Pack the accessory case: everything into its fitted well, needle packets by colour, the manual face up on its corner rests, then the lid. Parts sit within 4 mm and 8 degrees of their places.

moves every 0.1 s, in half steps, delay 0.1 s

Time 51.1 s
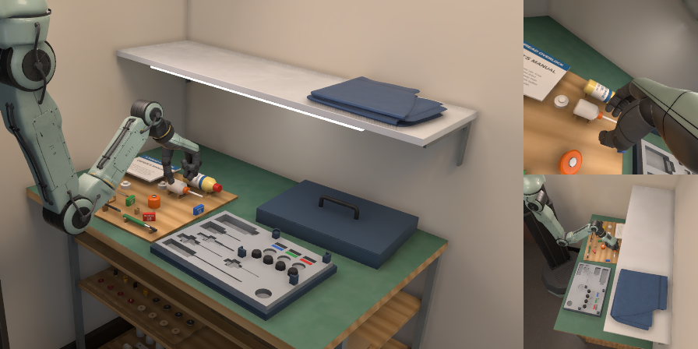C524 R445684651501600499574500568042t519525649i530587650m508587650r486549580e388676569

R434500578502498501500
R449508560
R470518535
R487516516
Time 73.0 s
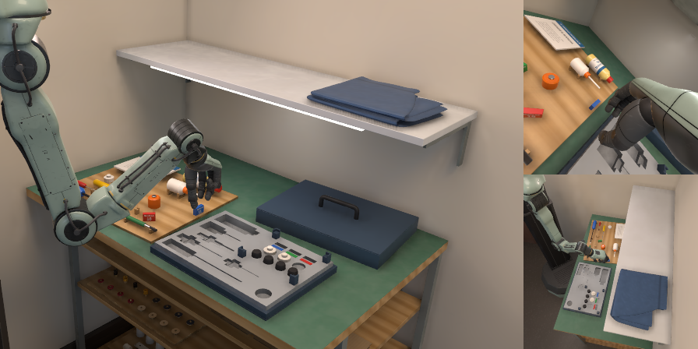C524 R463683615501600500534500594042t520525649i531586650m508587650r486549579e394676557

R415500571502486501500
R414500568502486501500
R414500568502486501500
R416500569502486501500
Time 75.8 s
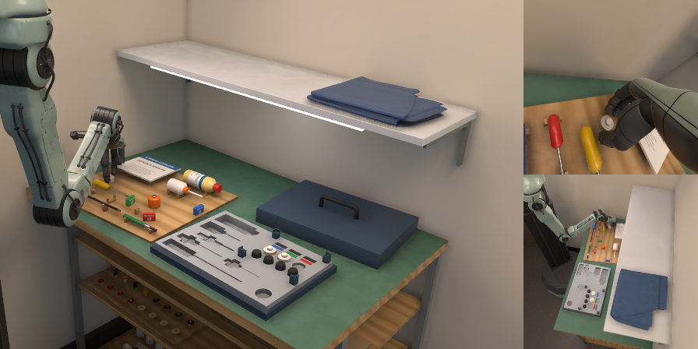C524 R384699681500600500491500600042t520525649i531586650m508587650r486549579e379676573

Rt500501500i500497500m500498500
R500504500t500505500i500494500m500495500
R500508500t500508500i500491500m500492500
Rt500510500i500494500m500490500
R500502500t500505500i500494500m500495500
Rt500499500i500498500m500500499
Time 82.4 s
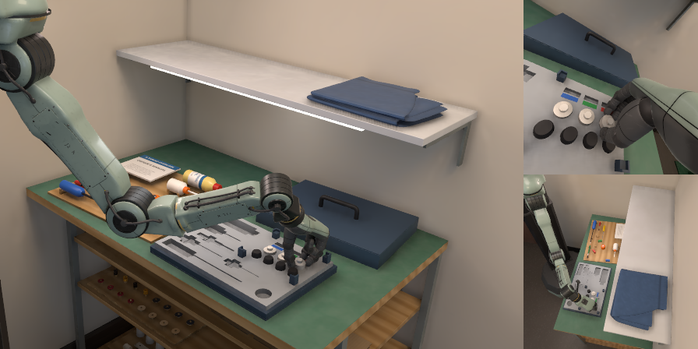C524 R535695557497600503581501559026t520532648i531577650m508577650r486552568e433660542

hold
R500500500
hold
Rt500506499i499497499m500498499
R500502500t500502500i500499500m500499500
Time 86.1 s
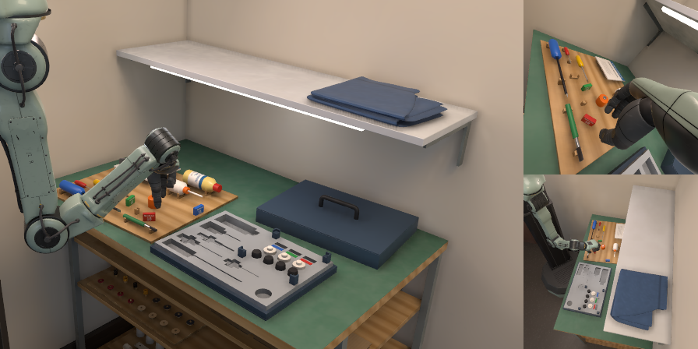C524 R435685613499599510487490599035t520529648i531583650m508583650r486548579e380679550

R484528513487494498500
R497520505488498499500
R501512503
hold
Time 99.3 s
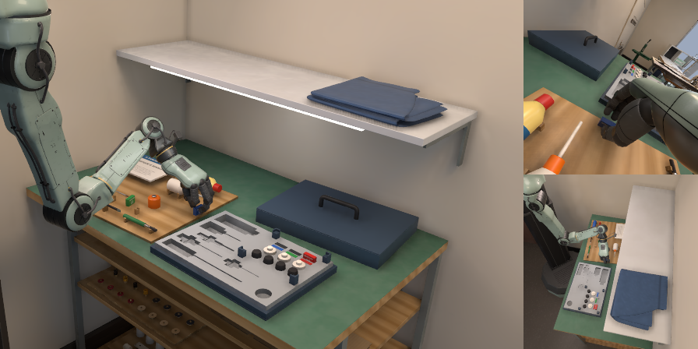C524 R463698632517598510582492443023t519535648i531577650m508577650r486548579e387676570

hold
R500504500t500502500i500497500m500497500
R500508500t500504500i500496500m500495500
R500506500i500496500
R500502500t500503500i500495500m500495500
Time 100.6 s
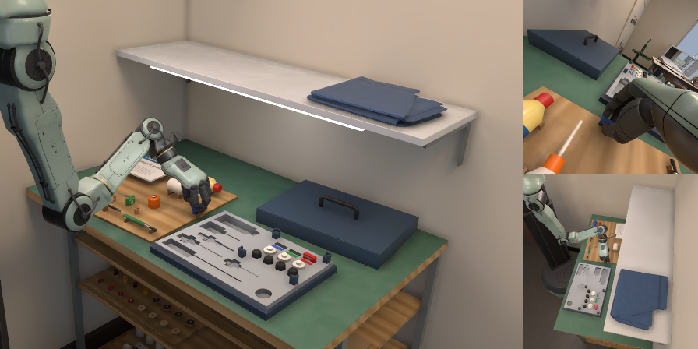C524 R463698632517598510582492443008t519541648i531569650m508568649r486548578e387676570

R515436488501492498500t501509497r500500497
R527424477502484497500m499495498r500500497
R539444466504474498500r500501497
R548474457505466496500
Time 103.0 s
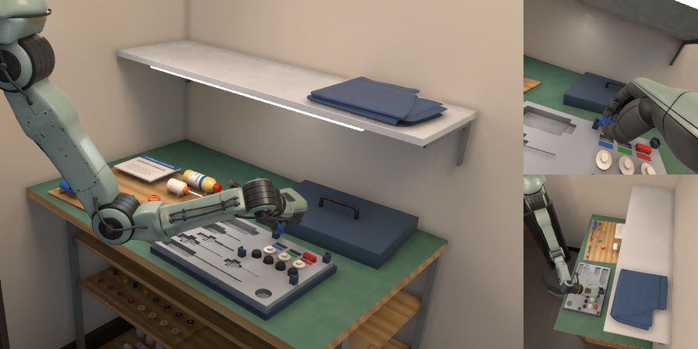C524 R523685582494590543568472568008t519541648i530569650m508568649r486551567e426664543

R502526497
Rt500509498
hold
hold
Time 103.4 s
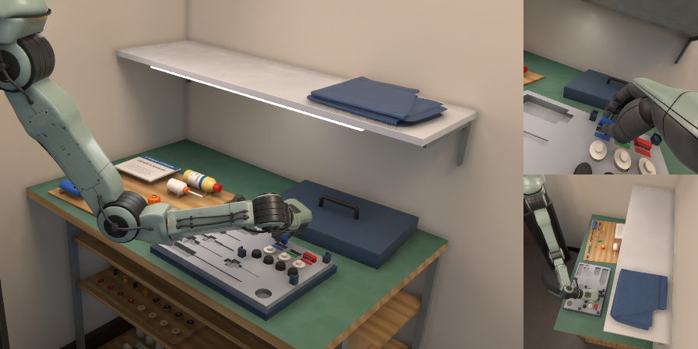C524 R524690580493590543566472570008t519541648i530569650m508568649r486551567e428663542

hold
R502508501499498502500
R501514503495494504500
R500514500
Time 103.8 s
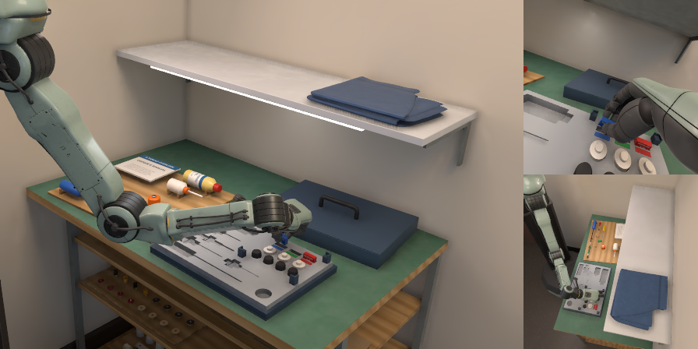C524 R524691580492590543565472570008t519541648i530568650m508568649r486551567e429663542

R501510498
R502504494
R502500494
R501500498493500500500
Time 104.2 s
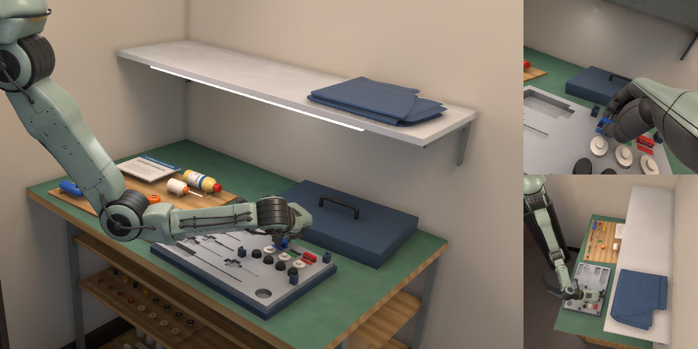C524 R525693580490591541564474572008t519541648i530568650m508568649r486551567e430662542

R499502504486498500500
R500502507483498501500
R501502506481498500500
R500502507481498500500
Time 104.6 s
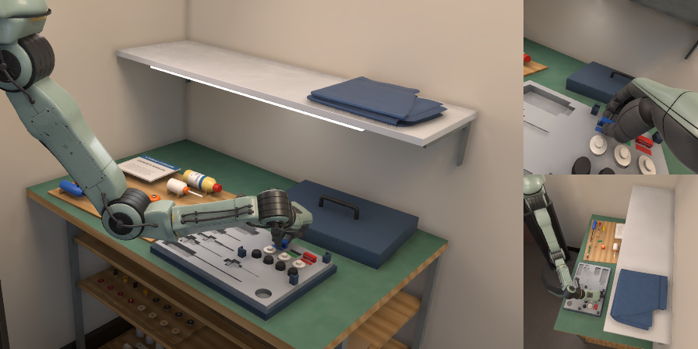C524 R525693580490594533564481575008t519541648i530568650m508568650r486551567e431662543

R500502507483500501500
R500502507483500501500
R500502507483500501500
hold
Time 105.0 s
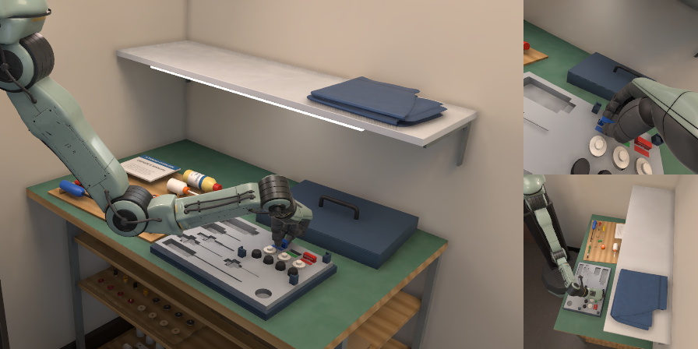C524 R525694581489597520563491577008t519541648i530568650m508568650r486551567e432661546

hold
R500500500498500499500
hold
hold
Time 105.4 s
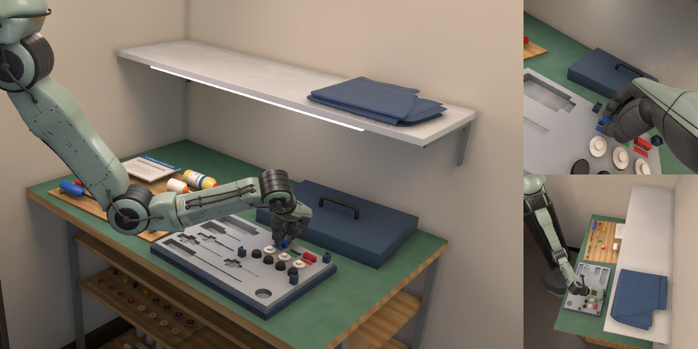C524 R525694582489598515563495577008t519541648i530568650m508568650r486551567e432661547

R499504502t500507498i500497500m500497499
R499506502t500503500i500499500m500499500
Rt500499500i500500499m500501500
Ri500501500
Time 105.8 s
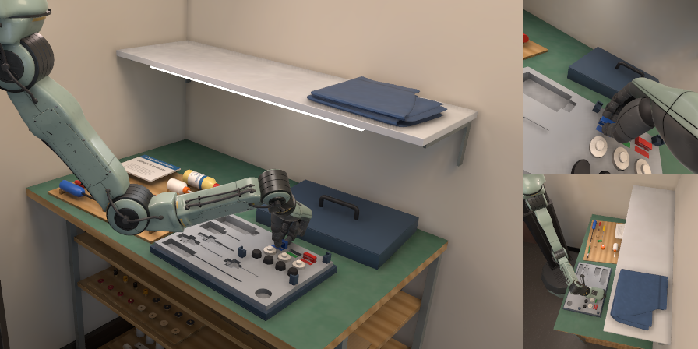C524 R525695582489598515563495577008t519541649i531569650m508568650r486551567e432661547

R500502500i500501500m500501500
Rt500499500i500502500m500501500
Rt500497500i500503500m500504500
Rt500497500m500505500
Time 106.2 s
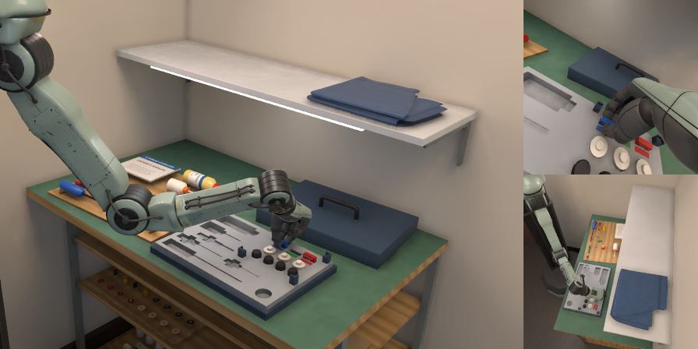C524 R525695582490598515563495577011t519539649i531570650m508569649r486551567e432661547

Rt500497500
R500500500m500501501
R497484501505500496500t500494500i500504500m500504501r500499503
R490462501510502492500t501494500m500505500r500497507
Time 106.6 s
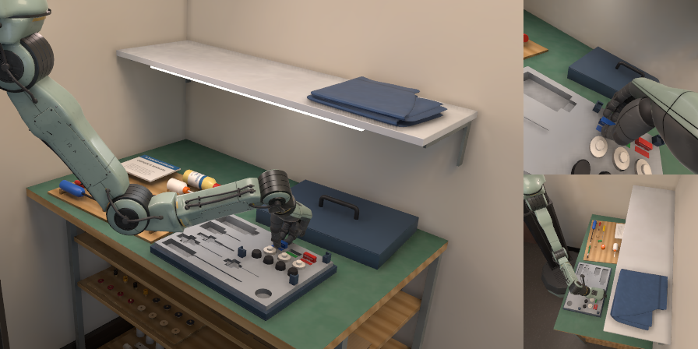C524 R525695582489598515563495577017t519537648i531573650m508573650r486551567e432661547

R466450504510502492500t501499500i500504500r500497508
R440448511507500490500m500501500r500499507
R420466516499500494500r500500505
R406486522492498502500t500501500r500500504
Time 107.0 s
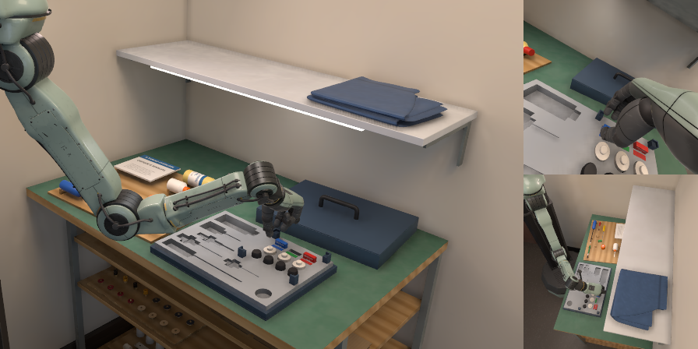C524 R516684584497598521563485576025t519534649i531577650m508578650r486548576e421668547

R401498523489496505500
R400502525488496504500
R401502523487496506500
R401500523487496506500
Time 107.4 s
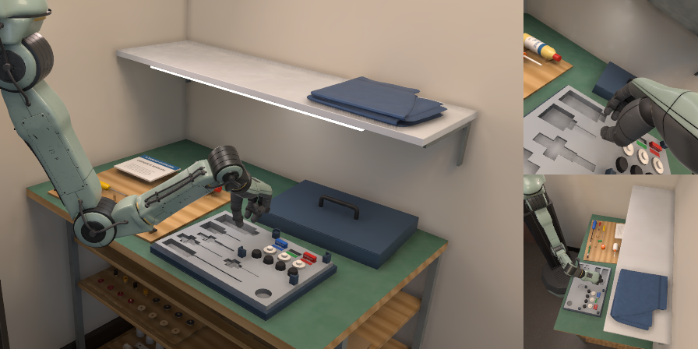C524 R497684588496599514562492578024t520534649i531578650m508577650r486548579e409673550

R402500524487496506500
R402502524487496506500
R400502525487496506500
R398500524487496506500
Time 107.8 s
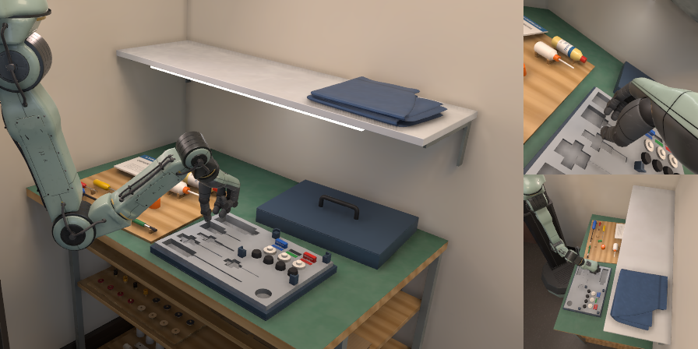C524 R475684592493600504561501579024t520534649i531578650m508577650r486548580e395676552

R399500522487498506500
R401502523488498504500
R401502523488496504500
R401502523487496506500
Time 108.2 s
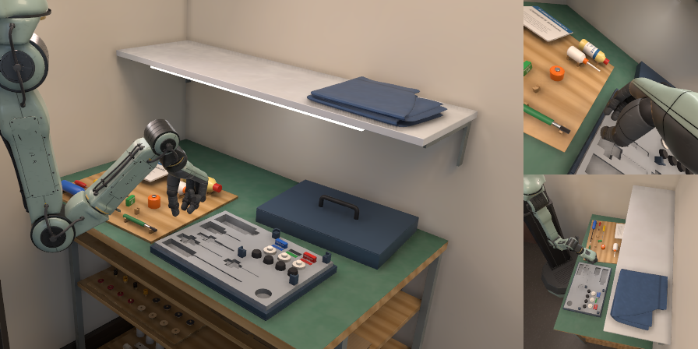C524 R450684598491599493559511580024t520534649i531578650m508577650r486548580e378679550

R408512523489496505500
R417526520489498505500
R445534511492498504500
R475536505
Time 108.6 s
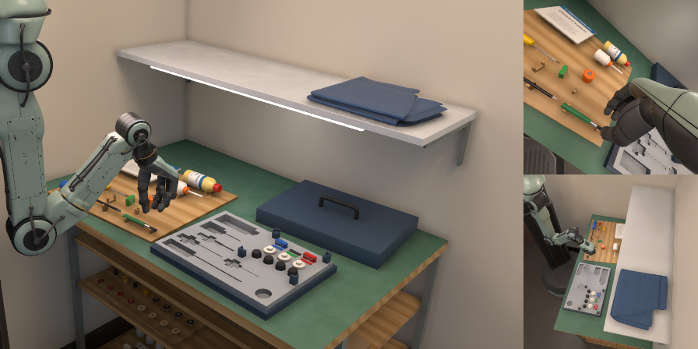C524 R431687602489598483557520580024t520534649i531578650m508577650r486548580e369678544

R493528503
hold
R500502500
hold
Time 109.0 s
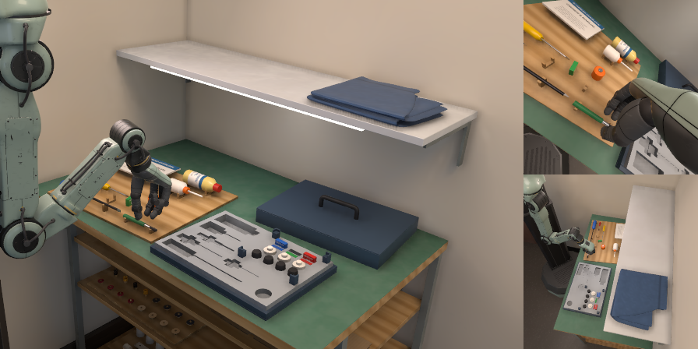C524 R429692602488598483557521580024t520534649i531578650m508577650r486548580e366678542

hold
R490510512
R479522524
R483532522
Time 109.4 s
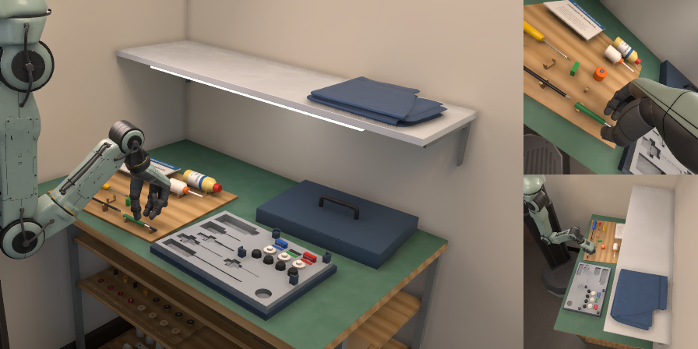C524 R427693604488598483556521580024t520534649i531578650m508577650r486548580e366678542

R491534511
R496522502
hold
hold
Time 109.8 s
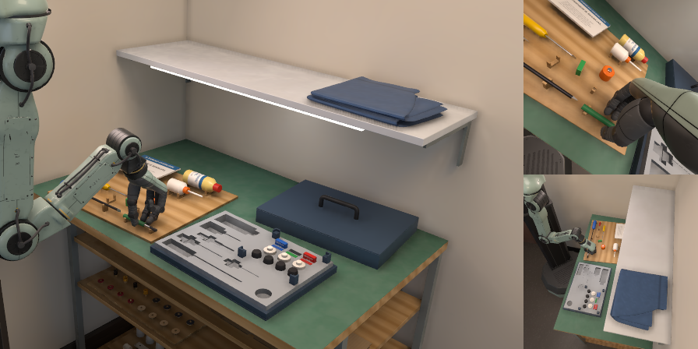C524 R425699606488598483556521580024t520534649i531578650m508577650r486548580e363678538

hold
R500504500t500503500i500496500m500496500
R500508500t500505500i500495500m500495500
R500508500i500495500m500495500
Rt500504500i500495500m500495500
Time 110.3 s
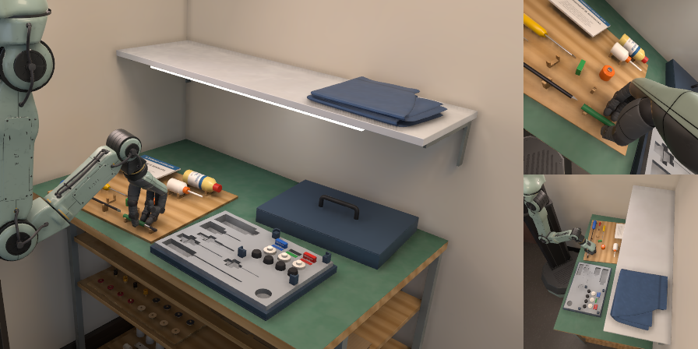C524 R425700606488598483556521580016t520538649i531574650m508573650r486548580e363677538

Rt500504500i500495500m500495500
Rt500504500i500495500m500495500
Rt500501500i500499500m500499500
Rt500504499i499498499m500498499
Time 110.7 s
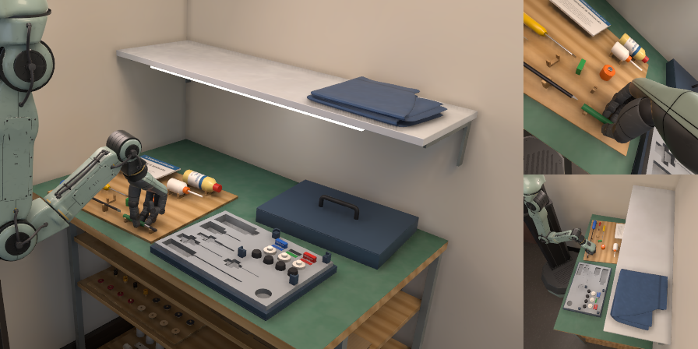C524 R425700606488598483556521580010t520540649i531569651m508569651r486548580e363677538

R500500500t501509497i499497498m500497497r500500497
Rt501511496i499495498m500495497r500500496
Rt501510497
R500494500r500500497
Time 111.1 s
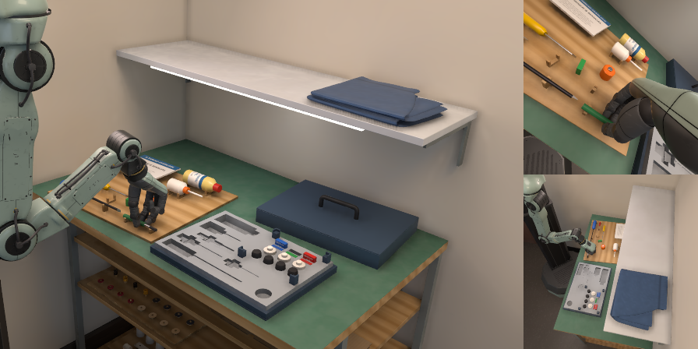C524 R425700606488598483556521580008t520541648i531569650m508569649r486548577e363677538

R500476500r500500497
R503454499r500500497
R517432492499502497500r500501497
R534422484501502496500r500501497
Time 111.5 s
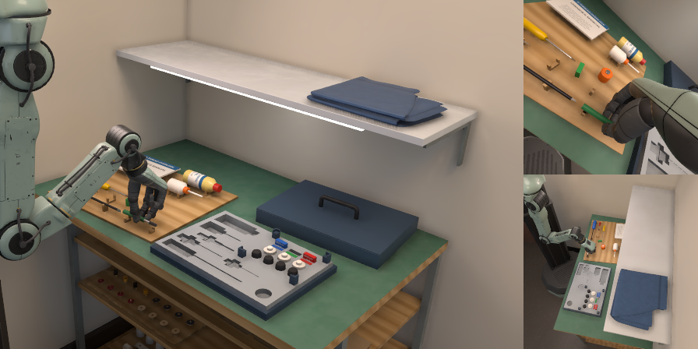C524 R426693606488598483557520580008t520541648i531569650m508569649r486548573e367678542

R560438475502502494500
R581464465502504489500r500501497
R591484457502504487500
R592494455502504487500
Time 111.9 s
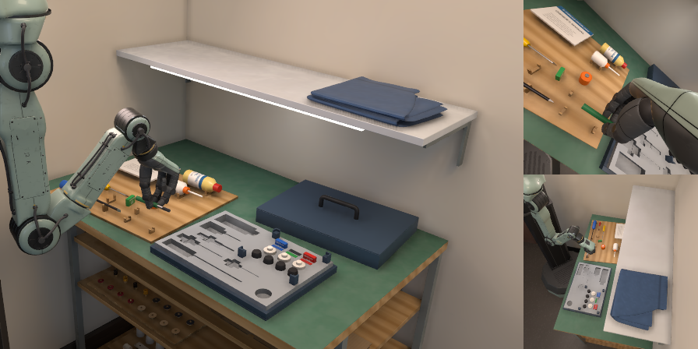C524 R438682601493599486559516579008t520541648i531569650m508569649r486550570e374679548

R594498456502504487500r500502499
R594500456502502487500
R595502457502504487500
R594504456503504485500
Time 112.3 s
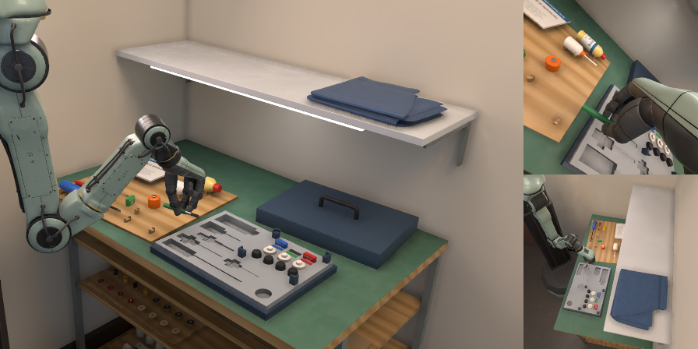C524 R458681591502599488562508578008t520541648i531569650m508569649r486552568e382678551

R587516459503504485500
R575530466502504487500
R546540478
R520540492499500494500
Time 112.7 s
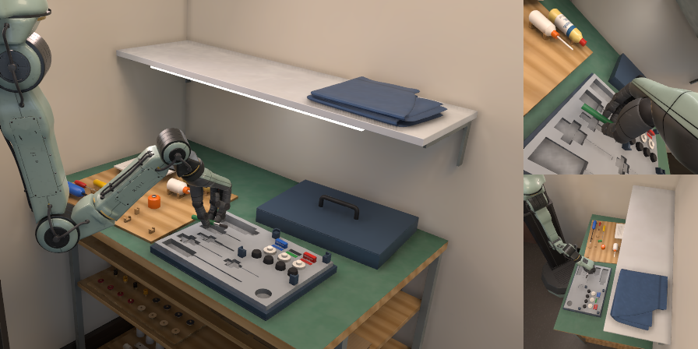C524 R478685583510599490565501576008t520541648i531569650m508569649r486552567e388678551

R504524498
R500508500
R500502500
hold
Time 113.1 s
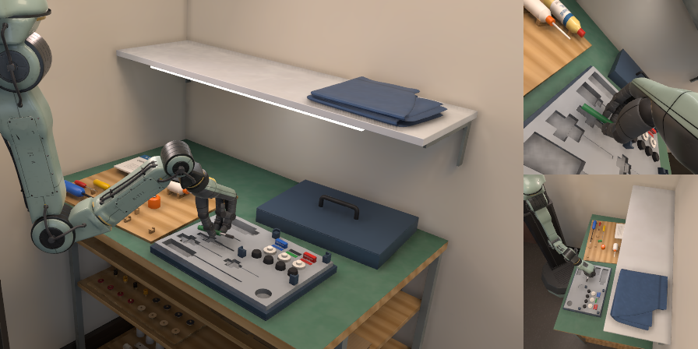C524 R480690581512599489565500576008t520541648i531569650m508569649r486552567e385678550

hold
hold
R499510502498500499500
R499522502498500496500
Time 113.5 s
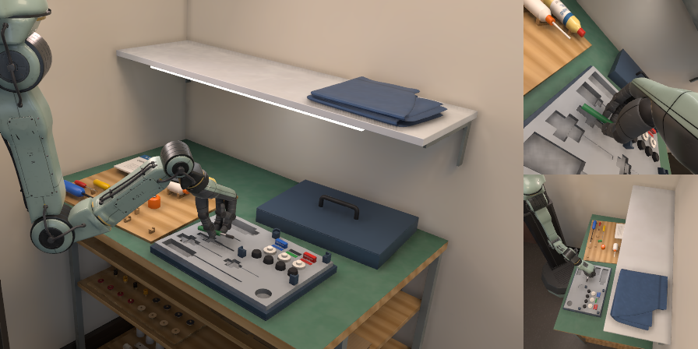C524 R480691582513599489565500576008t520541648i531569650m508569649r486552567e384678550

R499522502
R499514502
R498504503
R495500504
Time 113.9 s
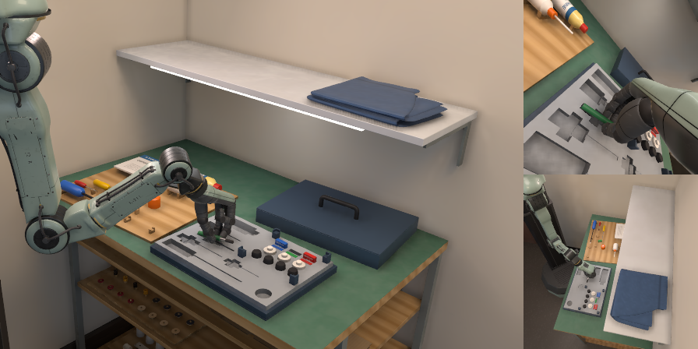C524 R480695582514598488565500576008t520541648i531569650m508569649r486552567e382678550

R496500502
hold
hold
Rt500505499i500497500m500498500
Rt501500500i500499500m500499500
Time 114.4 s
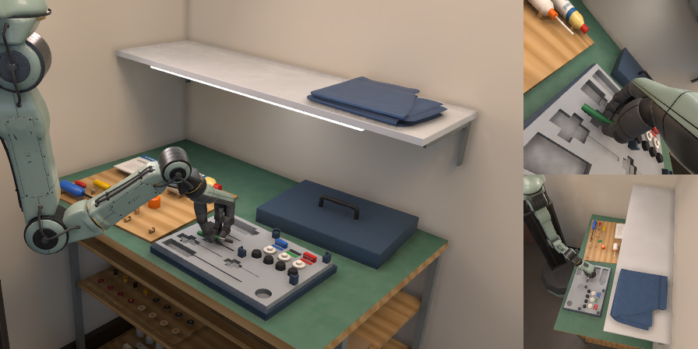C524 R480695582515598488565499576008t520541648i531569650m508569649r486552567e381678549

Rt500499500i500501500m500501500
hold
Rt500500499i500501500m500501500
Rt500499500i500502500m500502500
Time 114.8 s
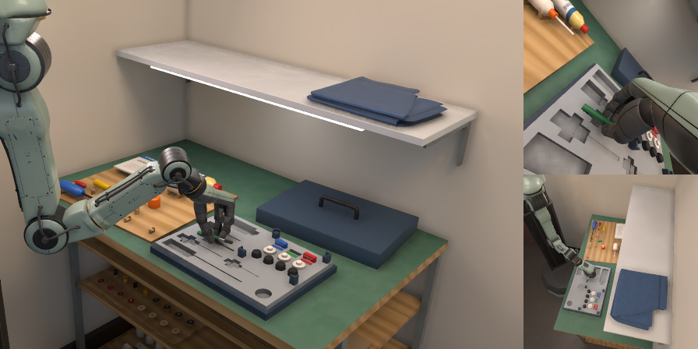C524 R480695582514598488565500576012t519539649i531570650m509570650r486552567e381678549

Rt500497500i500503500m500503500
Rr500500501
Rt500499500i500503500m500503500r500498505
Rr500499506
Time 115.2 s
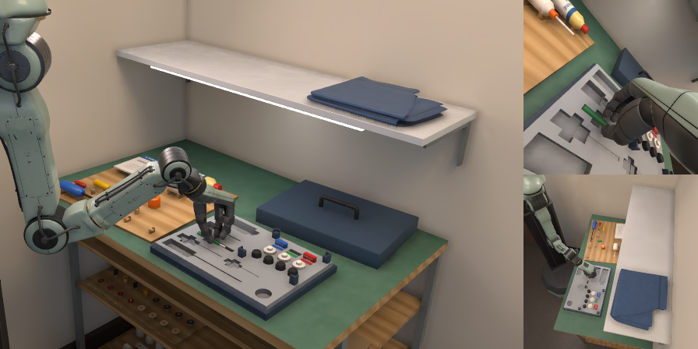C524 R480695582514598488565500576017t519537648i531573650m509573650r486552568e381678549

Rr500499506
Rr500499506
Rr500498505
Rr500498504
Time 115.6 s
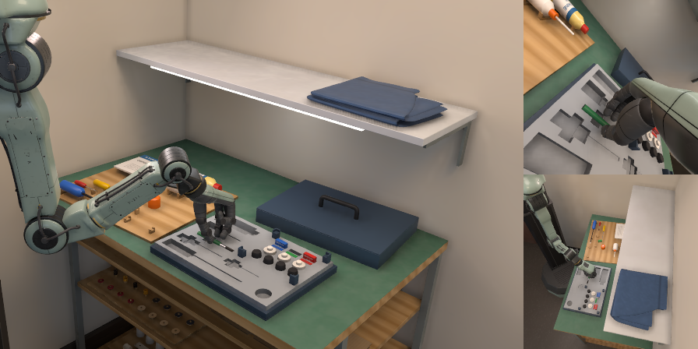C524 R480695582514598488565500576018t519537648i531575650m509575650r486550576e381678549

Rr500499502
hold
hold
R496478502t500497500i500504500m500504500
R490456508t500493500i500507500m500507500
